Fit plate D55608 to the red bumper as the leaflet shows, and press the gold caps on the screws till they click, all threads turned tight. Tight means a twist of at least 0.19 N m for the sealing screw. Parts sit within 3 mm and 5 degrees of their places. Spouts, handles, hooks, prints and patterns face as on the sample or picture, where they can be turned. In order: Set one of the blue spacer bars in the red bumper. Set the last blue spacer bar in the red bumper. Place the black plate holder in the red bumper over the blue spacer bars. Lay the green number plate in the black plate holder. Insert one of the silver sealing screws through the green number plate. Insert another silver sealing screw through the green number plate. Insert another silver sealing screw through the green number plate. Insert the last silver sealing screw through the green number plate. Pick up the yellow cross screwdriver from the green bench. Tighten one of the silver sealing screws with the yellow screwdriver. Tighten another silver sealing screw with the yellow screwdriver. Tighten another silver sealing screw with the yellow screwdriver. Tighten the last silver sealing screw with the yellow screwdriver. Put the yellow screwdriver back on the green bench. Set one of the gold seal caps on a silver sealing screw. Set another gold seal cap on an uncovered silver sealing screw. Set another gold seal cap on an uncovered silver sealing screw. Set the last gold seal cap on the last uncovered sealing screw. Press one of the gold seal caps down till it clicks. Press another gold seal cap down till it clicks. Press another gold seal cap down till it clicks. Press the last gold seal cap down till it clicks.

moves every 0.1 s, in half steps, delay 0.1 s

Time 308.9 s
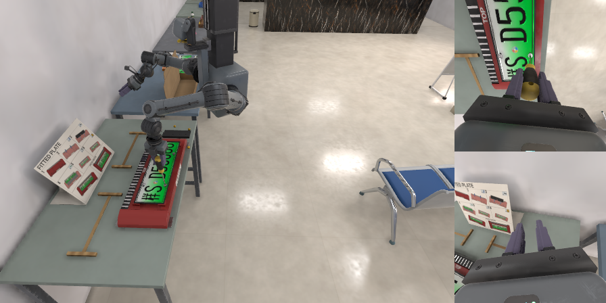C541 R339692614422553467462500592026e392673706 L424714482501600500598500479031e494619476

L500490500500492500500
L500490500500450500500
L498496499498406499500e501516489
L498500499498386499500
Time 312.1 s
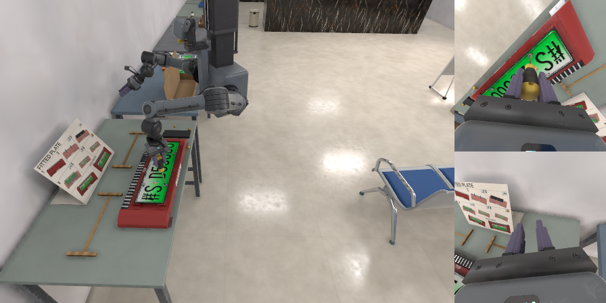C541 R339692614422553467462500592026e392673706 L424714482501600500414501449031e494621474

L500504500500616500500e500504496
L500504500500618500500
L500504500502618501500e500500500
L500504500500618500500e499506497
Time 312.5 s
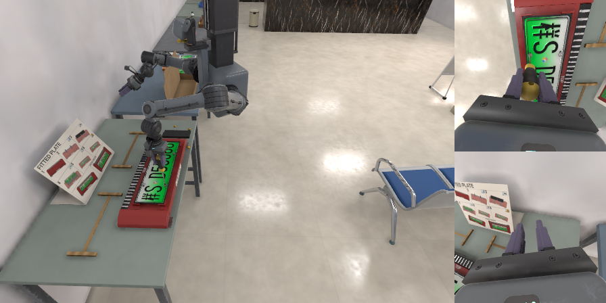C541 R339691614422553467462500592026e392673706 L424714482501600500407501536031e494619476

L500504500500618500500e498502499
L500504500500616500500e499504497
L500504500500618500500
L500504500500618500500e501502498
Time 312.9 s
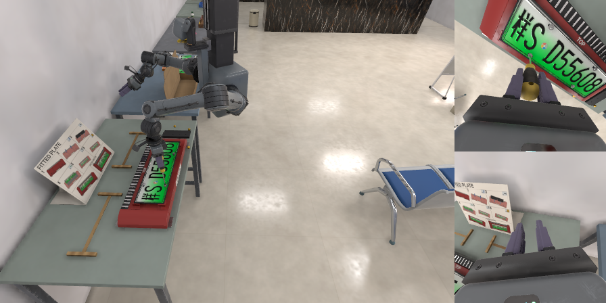C541 R339692614422553467462500592026e392673706 L424714482501600500469500595031e494620475

L502504501500618500500e502504496
L502504501500616500500e501502498
L502504501500616500500e501504498
L502504501500618500500e500500500
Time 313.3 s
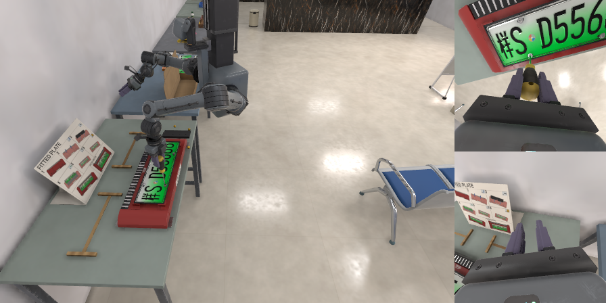C541 R339692614422553467462500592026e392673706 L424714482501600500555499584031e494620475

L502504501500618500500e499496502
L502504501500618500500
L502504501500610500500
L502502501500568500500
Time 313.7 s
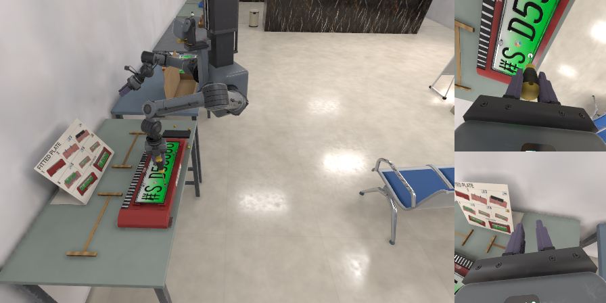C541 R339692614422553467462500592026e392673706 L424714482501600500600499509031e494618476

L500502500500524500500
hold
hold
L500496500e502504496
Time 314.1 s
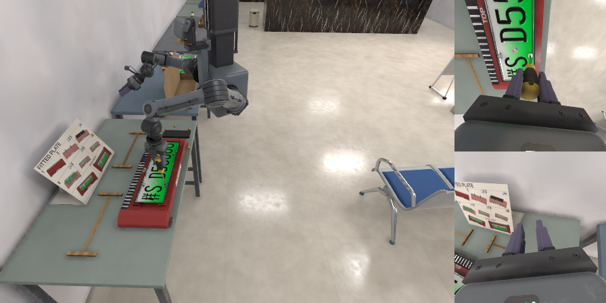C541 R339692614422553467462500592026e392673706 L424714482501600500598499478031e494616478

L500490500500492500500
L500490500500450500500
L498494499498406499500
L498500499498386499500e498522486
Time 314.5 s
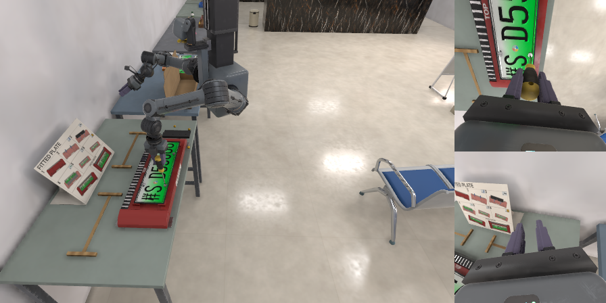C541 R339692614422553467462500592026e392673706 L424713482501600500600499494031e494617477

L498500499500384500500
L501500498499382502500
L501500498497382501500e502518487
L500500500500384500500
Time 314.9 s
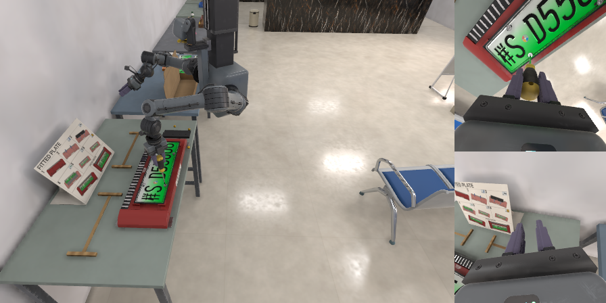C541 R339692614422553467462500592026e392673706 L424713482500600500568500573031e494621474

L498500499500382500500
L499498497498382499500e499500502
L501500498500382500500
L502500501500382500500e501494503
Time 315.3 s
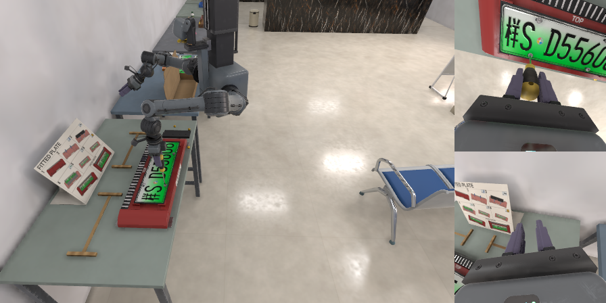C541 R339692614422553467462500592026e392673706 L424713482501600500485500599031e494623473

L503500499500384500500
L501498498498384499500
L500500500498382499500e499498502
L500500500500382500500
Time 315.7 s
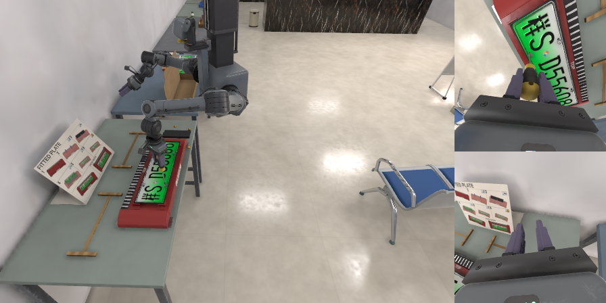C541 R339692614422553467462500592026e392673706 L424713481501600500414501551031e495624473

L502500501500382500500e502498501
L502500501498382499500
L502498501498382499500
L500498500500382500500e502496501
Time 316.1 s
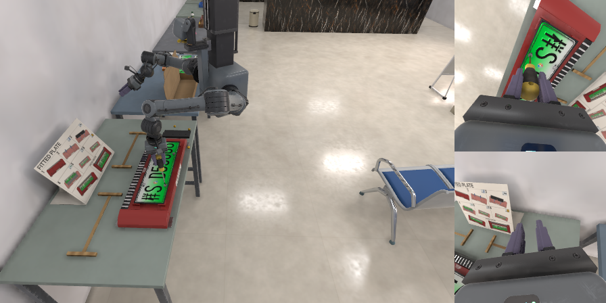C541 R339692614422553467462500592026e392673706 L424713482501600500407501464031e495623473

L500500500500384500500
L499500502500384500500
L499502502500390500500e500494504
L500506500500432500500
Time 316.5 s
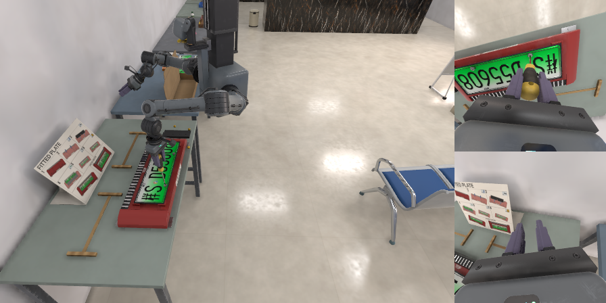C541 R339692614422553467462500592026e392673706 L424713482501600500469500405031e495624472

L500510500500484500500
L502508501500546500500
L500502500500594500500e500494504
L501502498500614500500
